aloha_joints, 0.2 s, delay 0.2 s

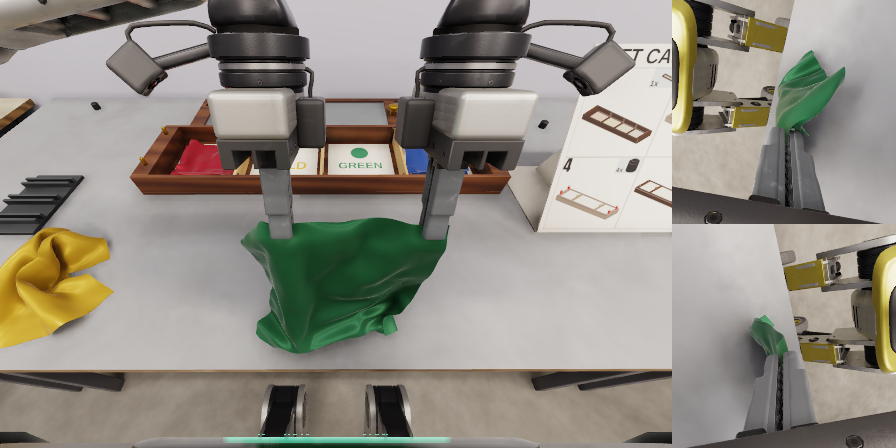R joints 123 33 -107 116 137 -86 -16, 275 -96 202, -37 0 -93, -93 -1 37, 2. L joints 99 26 -81 112 125 -100 1, 277 54 201, -38 0 -93, 93 0 -38, 2. Torso joints 322. Base. Head 0 52. Camera 115 0 408, 61 0 -79, 0 -100 0
[1.733, 0.458, -1.406, 1.949, 2.188, -1.740, 0.020, 0.02, 2.150, 0.584, -1.863, 2.030, 2.397, -1.505, -0.285, 0.02, 0.322, 0.000, 0.000, 0.000, 0.000, 0.909]

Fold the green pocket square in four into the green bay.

[1.661, 0.442, -1.461, 1.853, 2.067, -1.736, -0.091, 0.01, 2.069, 0.555, -1.931, 1.938, 2.298, -1.472, -0.364, 0.01, 0.322, 0.000, 0.000, 0.000, 0.000, 0.909]
